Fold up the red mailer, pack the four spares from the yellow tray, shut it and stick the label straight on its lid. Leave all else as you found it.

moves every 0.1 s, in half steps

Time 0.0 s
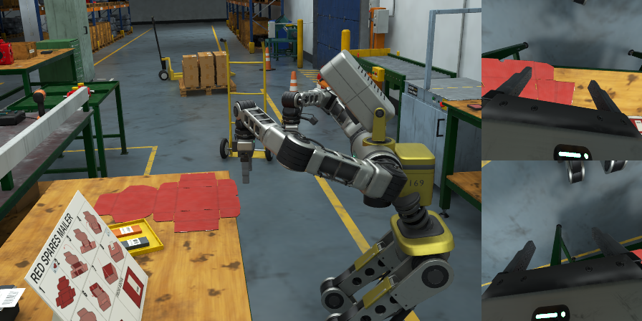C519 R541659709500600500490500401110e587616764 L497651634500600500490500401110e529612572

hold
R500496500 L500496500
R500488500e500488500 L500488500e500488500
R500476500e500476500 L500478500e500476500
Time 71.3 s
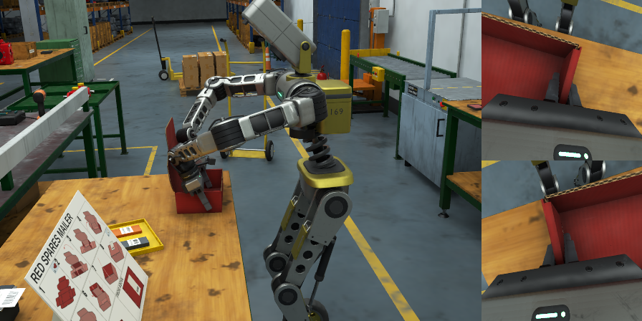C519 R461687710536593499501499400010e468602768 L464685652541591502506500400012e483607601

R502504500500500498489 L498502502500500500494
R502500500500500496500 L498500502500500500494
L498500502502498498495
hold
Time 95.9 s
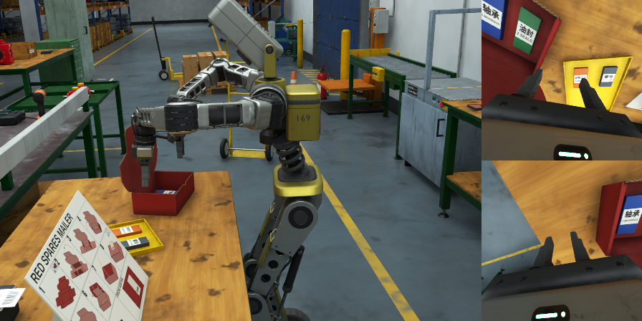C519 R432663735500600500494500400034e474585789 L413654634494600500513501401072e455587575

L441538395500472492500
L447560423500474494500
L457574451500476496500
L472572476500482496500e485526515
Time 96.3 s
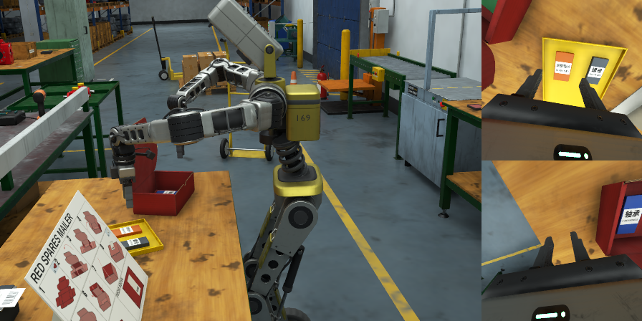C519 R432663735500600500494500400034e474585789 L401665617499600500533501406072e456594572

L485560491500486498500
L494536498
L500512500500498500500
L500500502
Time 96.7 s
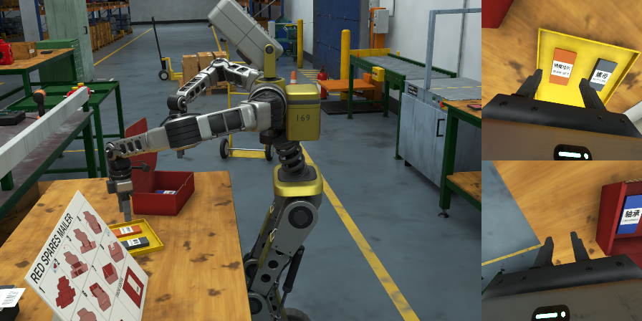C519 R432663735500600500494500400034e474585789 L400674616500600500539500408072e455597574

hold
L500502500
L500518500
L500534500
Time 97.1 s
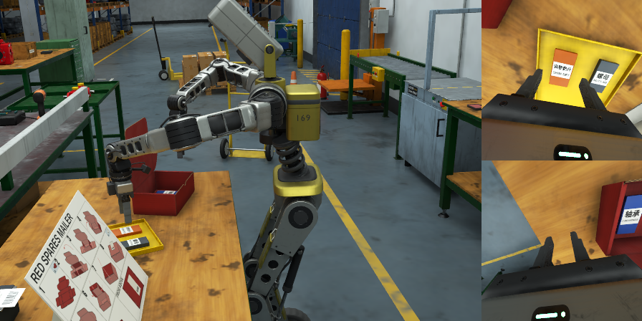C519 R432663735500600500494500400034e474585789 L400676616500600500539500408072e454597575

L500542500
L500542500
L502540500
L500534500
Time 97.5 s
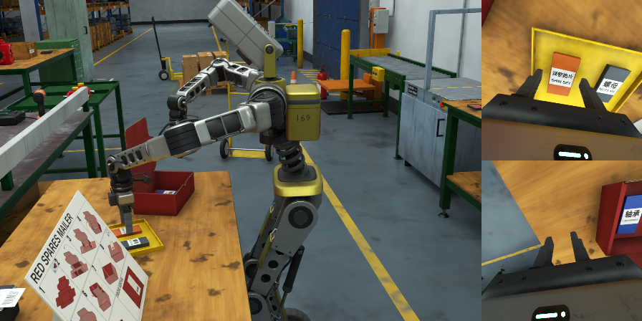C519 R432663735500600500494500400034e474585789 L400685616500600500539500408072e454602576

L500524500
L500514500500498500460
L500506500500498500460
L500502500500500500460
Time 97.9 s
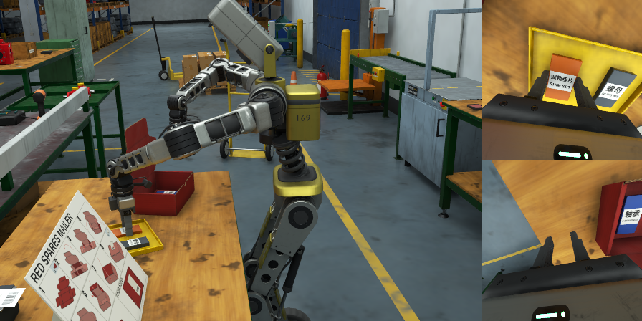C519 R432663735500600500494500400034e474585789 L400688616500600500539500408049e453604577

L500500500500500500490
L500500500500500500490
L500500500500500500490
L500498500
L500482500
L502462502500502502500e505474490
L515436513500512500500
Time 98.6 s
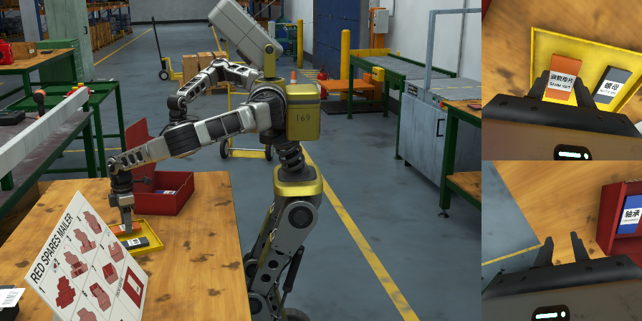C519 R432663735500600500494500400034e474585789 L400684616500600500539500408049e454601576

L532418530500524500500
L547422555500530500500
L557440581500530498500
L554460601500530498500e476476534
